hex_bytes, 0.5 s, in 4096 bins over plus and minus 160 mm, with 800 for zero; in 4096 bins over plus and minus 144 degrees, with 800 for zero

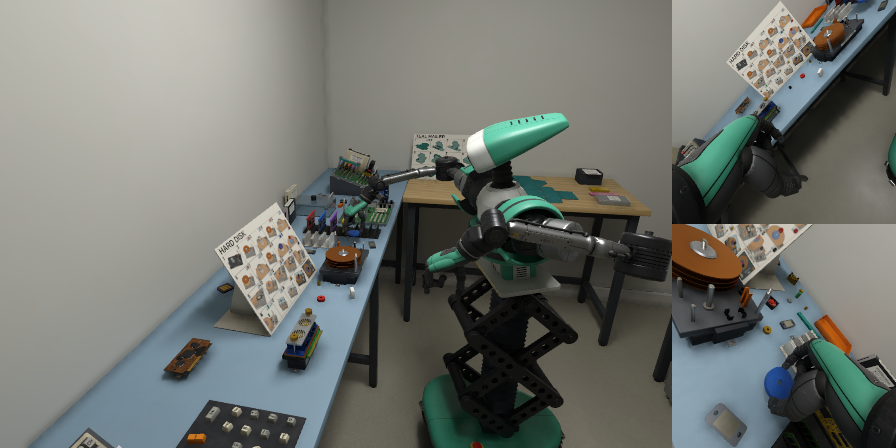R 60 698 1676, 0 100 -1, -96 0 -27, 30, tips 15 15 124, 15 77 125, 6 44 66, -10 41 59, -22 41 54. L 244 541 902, 1 100 0, 87 -1 -49, 38, tips 15 -10 125, 15 -83 126, 6 -43 74, -10 -40 66, -22 -39 59. Base. Camera 762, -1 37 93, 100 2 0

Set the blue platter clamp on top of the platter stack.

CE5A6B4A9800800800D79800800800800800800800800800800800800800800800800800800800800800992800800800800800800800800800800800800800800800800800800
